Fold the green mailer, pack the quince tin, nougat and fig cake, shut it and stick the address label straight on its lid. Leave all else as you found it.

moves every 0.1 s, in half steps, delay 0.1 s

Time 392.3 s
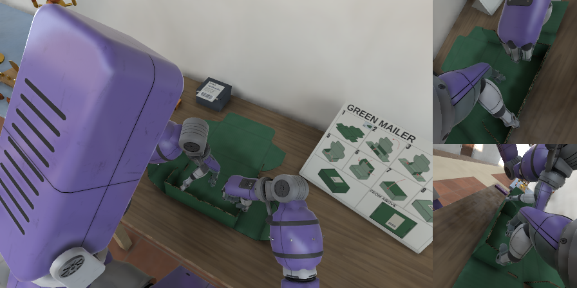C551 R523682342487599508412484546003t517522606i520536572m506544574r490540566e553664263 L496681353459588475426452453096t515512623i524396625m506395625r490460566e428653365

L499534493e488488511
L507526507
L508520512
L505516509
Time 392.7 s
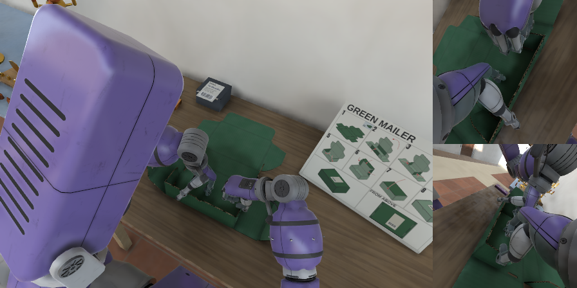C551 R523682342487599508412484546003t517522606i520536572m506544574r490540566e553664263 L496687352458587473427450453096t515513623i524396625m506394625r490460566e426652367

L503514503
L500518500
L497522500m500497500
L497520500t500498501m500495501
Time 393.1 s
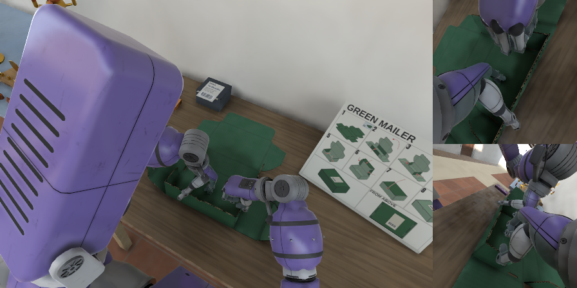C551 R523682342487599508412484546003t517522606i520536572m506544574r490540566e553664263 L496689353460588474426452452096t515515622i524396625m506398625r490460566e426652366

L496520498i500497499m501494501
Lt499495502m501492501
Lt499493502i500496498m501491500
Rt501506501i502505515 Lt499493502i500496498m501490500
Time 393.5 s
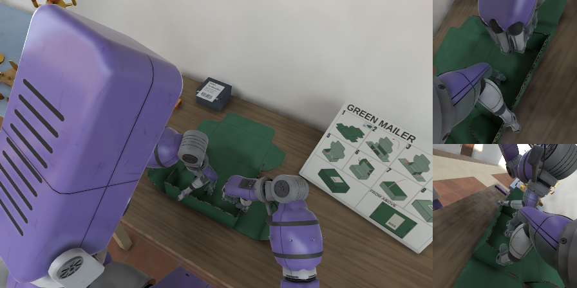C551 R523682342487599508412484546003t516522606i520536572m506544574r490540566e553664263 L497689353461588475426453452096t515516622i524396625m506398625r490460566e425652366

R500508500t501506499i499528535 Lt500493502i500497499m501489500
R500498500t501505500i497532533 Lt500494502i500497499m501488499
R500482503t501502501 Lt500494502i500498499m501487499
R505466509503500500500t500499502i497513505 Lm501486499
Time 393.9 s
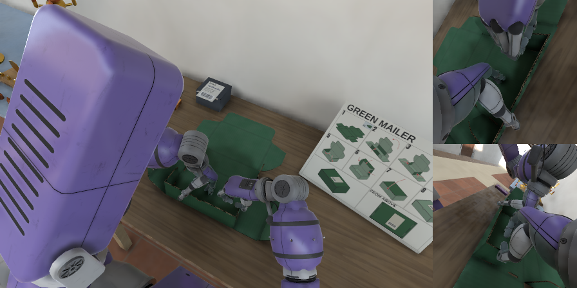C551 R522681342486599508412484546010t517527605i519561606m506544574r490540566e554664263 L497689353461589475426453452096t515514622i524395625m506399625r490460566e425652366

R516468521503502495500t500497501 Lt500493502m501485499
R528478534505502490500i499502500 Lm502484498
R538490549506502486500
R545498559511502482500 Lt500493502m502483498
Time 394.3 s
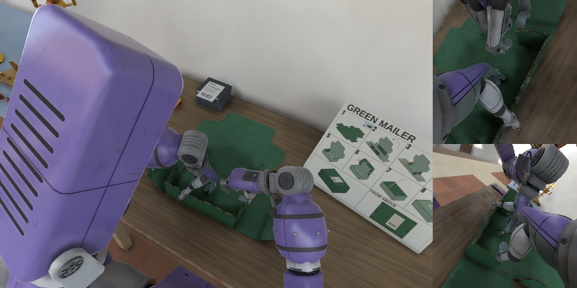C551 R527675348491599511412487546017t517525606i517569608m506544574r490540566e555660269 L496689353461588475426453452096t515513623i524394624m506398626r490460566e425652366

R549502564511502479500 Lm502482497
R550502565511502479500 Lm502481497
R550502562511502479500 Lt499494501m502480496
R550502562511502479500
